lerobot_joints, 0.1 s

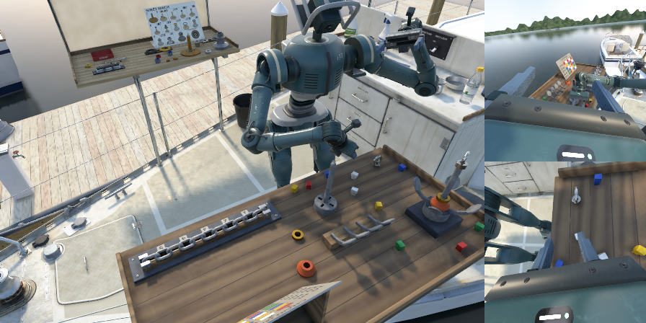R joints 52 30 -48 101 -87 89 -52, 413 -36 134, -23 61 -76, 93 36 0, 46. L joints 57 47 3 142 -93 73 10, 339 134 486, 61 -79 -7, -77 -56 -31, 110. Torso joints 428. Base. Camera 1201 -714 913, -73 23 -64, 32 95 -3
{"right_j1.pos": 51.7, "right_j2.pos": 30.2, "right_j3.pos": -47.7, "right_j4.pos": 100.9, "right_j5.pos": -87.1, "right_j6.pos": 89.5, "right_j7.pos": -52.1, "right_grip.pos": 42, "left_j1.pos": 57.3, "left_j2.pos": 46.7, "left_j3.pos": 2.7, "left_j4.pos": 142.1, "left_j5.pos": -93.4, "left_j6.pos": 72.8, "left_j7.pos": 9.9, "left_grip.pos": 100, "t1.pos": 428.3, "forward.pos": 0.0, "left.pos": 0.0, "turn_left.pos": 0.0}

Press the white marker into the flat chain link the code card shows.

{"right_j1.pos": 56.3, "right_j2.pos": 22.7, "right_j3.pos": -55.6, "right_j4.pos": 94.3, "right_j5.pos": -95.1, "right_j6.pos": 91.4, "right_j7.pos": -53.5, "right_grip.pos": 42, "left_j1.pos": 57.3, "left_j2.pos": 46.7, "left_j3.pos": 2.7, "left_j4.pos": 142.1, "left_j5.pos": -93.3, "left_j6.pos": 72.8, "left_j7.pos": 9.9, "left_grip.pos": 100, "t1.pos": 428.3, "forward.pos": 0.0, "left.pos": -0.2, "turn_left.pos": 0.0}
